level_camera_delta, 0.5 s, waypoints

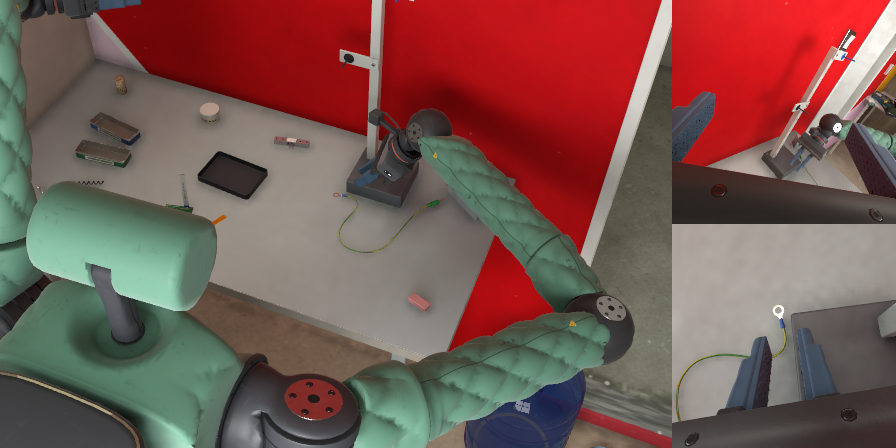R 56 1352 1316, -59 79 19, 31 -1 95, 23. L -377 955 1412, 95 7 29, 30 -20 -93, 110. Camera 1423, 0 75 66, 100 0 0

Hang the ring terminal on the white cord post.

R498507499500489500500 L500500500500500500500
